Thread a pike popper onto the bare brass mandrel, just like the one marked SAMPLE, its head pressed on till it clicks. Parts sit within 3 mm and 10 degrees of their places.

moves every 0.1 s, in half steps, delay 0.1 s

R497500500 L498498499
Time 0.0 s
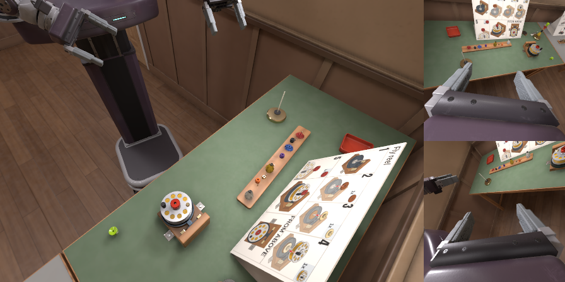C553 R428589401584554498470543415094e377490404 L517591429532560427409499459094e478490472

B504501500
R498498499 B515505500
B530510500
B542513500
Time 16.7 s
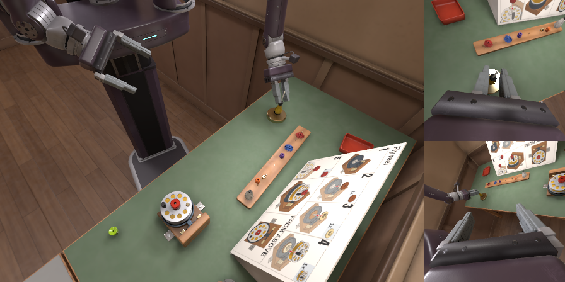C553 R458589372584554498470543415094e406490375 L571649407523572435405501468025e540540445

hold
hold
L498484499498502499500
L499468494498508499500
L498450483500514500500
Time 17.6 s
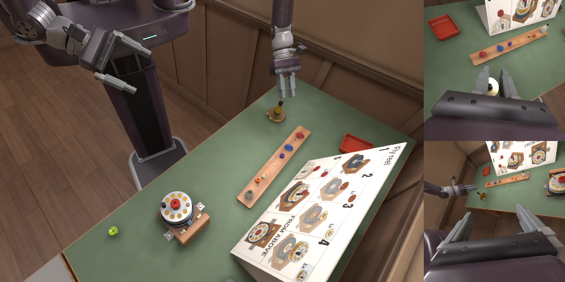C553 R458589372584554497470543415094e406490375 L571636397513571431401501483025e540530437

L489514400497524500500
L482526402496526499500
L471530407496524499500
L459528412497524500500
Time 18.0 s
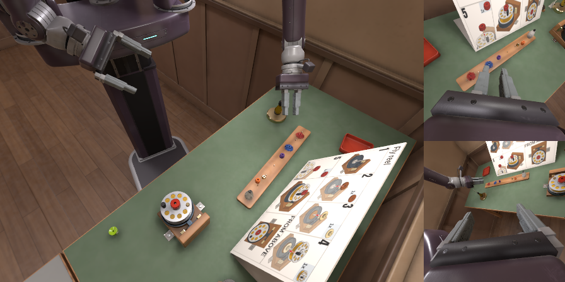C553 R458589372584554498470543415094e406490375 L568640375499570429400500502025e541538423

L447526415497524500500
L439524419496522499500
L436526422496520499500
L440530420497520500500
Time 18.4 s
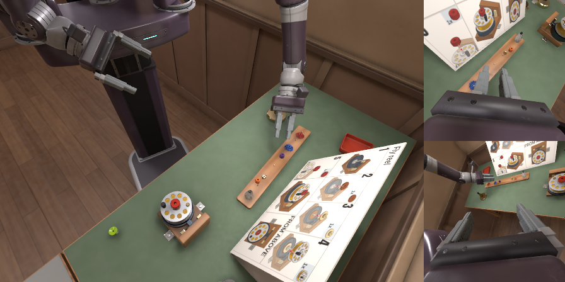C553 R458589372584554497470543415094e406490375 L557646357486569429402500519025e538545410

L449534419497522500500
L458540424496520499500
L469544433497516498500
L479538453498512499500
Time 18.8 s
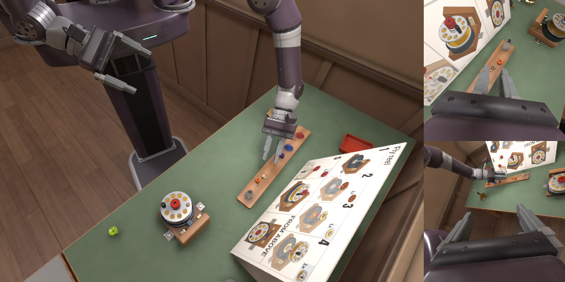C553 R458589372584554498470543415094e406490375 L547655339475567431406500535025e533558399

L490526474498508499500
L496512492
hold
hold
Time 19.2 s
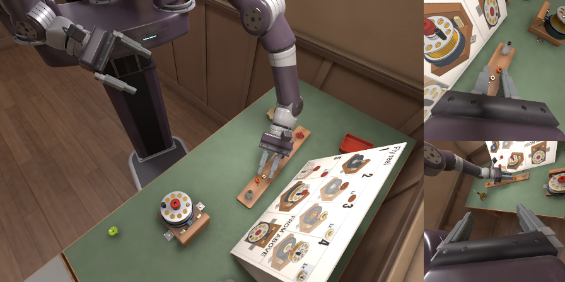C553 R458589372584554498470543415094e406490375 L545660334471567432408501539025e532563397

L497498500
L498500499
L498506499
L498514499
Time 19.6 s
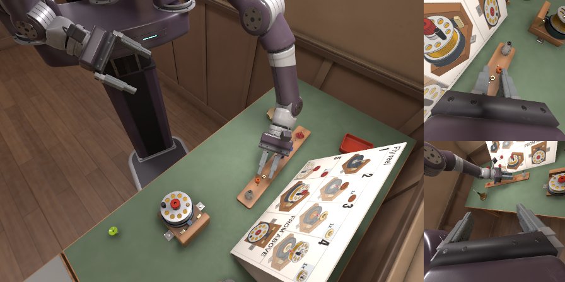C553 R458589372584554498470543415094e406490375 L545660334472567431408501539025e532564397

L497516500499500502500
L499514502
L499508502
hold
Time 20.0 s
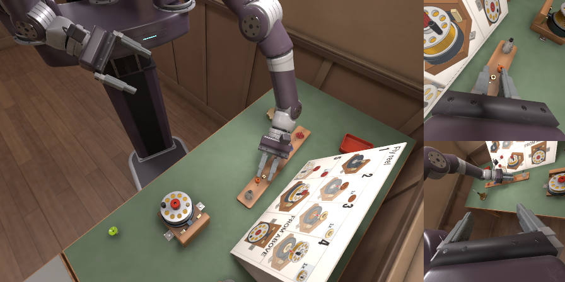C553 R458589372584554498470543415094e406490375 L545664334471566431408500539025e531568397

hold
L497498500501500498484
hold
L499498502500500500500
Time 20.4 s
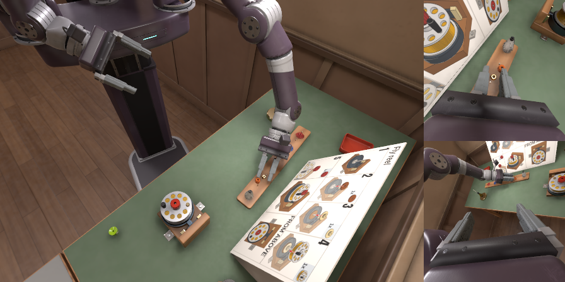C553 R458589372584554498470543415094e406490375 L545664334471567432408501539013e531568397

L499498502
hold
L497498500500500500496
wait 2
L501486506500496500500
